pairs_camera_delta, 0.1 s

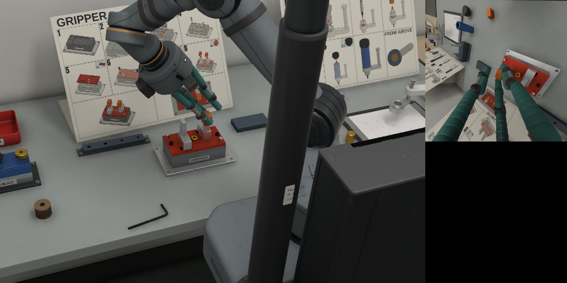R -10 -69 1417, 53 51 68, -8 83 -56, 31. Base. Camera 951, 5 -78 -62

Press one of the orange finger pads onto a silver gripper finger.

position x=+0 y=+4 z=+3 grip=-9
